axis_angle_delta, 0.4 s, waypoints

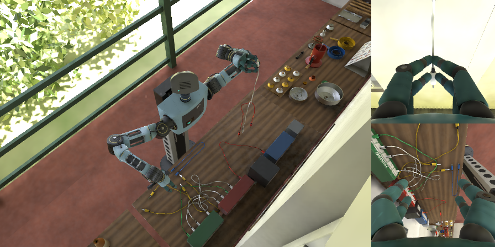R 298 -409 1137, 5 26 -96, -98 17 0, 88, tips 19 -52 131, 19 52 131, -19 52 131, -19 -52 131. L 332 253 1584, 99 0 15, 0 100 0, 0, tips 19 3 131, 19 -7 132, -19 -10 130, -19 11 130. Base. Camera 780 -662 2594, -40 35 -85, 71 70 -5

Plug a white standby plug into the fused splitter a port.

right position: 0.0 -0.1 0.0; rotation: -0.22 0.29 -0.93 0.7; gripper: 8.8; thumb: 0.0 -0.1 -0.1; index: 0.0 0.0 0.0; middle: 0.0 0.0 0.0; ring: 0.0 0.0 0.0
left position: 0.0 0.0 0.0; rotation: -0.14 0.94 -0.31 0.4; thumb: 0.0 -2.0 -1.2; index: 0.0 3.0 -1.9; middle: 0.0 2.6 -1.5; ring: 0.0 -2.6 -1.5
base: 0.0 0.0 0.0
